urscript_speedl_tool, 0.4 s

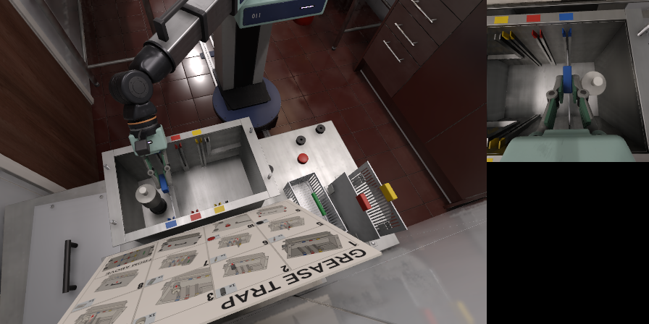R -166 597 218, 22 73 -65, -95 0 -32, 13. Camera 767, 5 91 42, 100 -6 0

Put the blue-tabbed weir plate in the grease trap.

speedl(in_tool([-0.002, 0.000, 0.001, 0.00, 0.00, 0.00]), a=5)
rq_move(169)
